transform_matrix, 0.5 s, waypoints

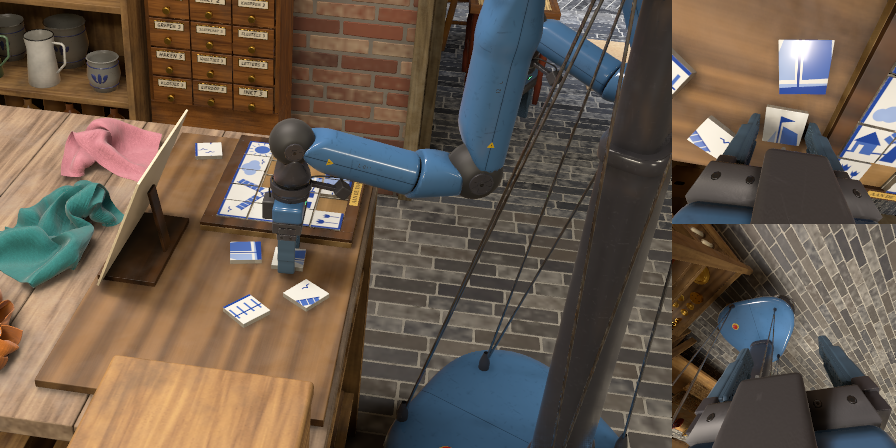R 220 -230 61, 0 0 -100, 0 -100 0, 94. L 318 439 32, 0 0 -100, 50 -86 0, 66. Base. Camera -465 1496 983, 45 -70 -56, -82 -57 5
right matrix: 1.000 0.001 0.001 0.220 0.001 -1.000 0.000 -0.230 0.001 0.000 -1.000 0.061; gripper: 0.094
left matrix: 0.865 0.502 0.003 0.318 0.502 -0.865 -0.002 0.439 0.002 0.003 -1.000 0.032; gripper: 0.066
base: 0.000 0.000 0.000

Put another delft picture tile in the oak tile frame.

right matrix: 1.000 0.004 -0.001 0.220 0.004 -1.000 0.000 -0.230 -0.001 0.000 -1.000 0.062
left matrix: 0.865 0.502 0.004 0.318 0.502 -0.865 0.000 0.439 0.004 0.003 -1.000 0.032; gripper: 0.044
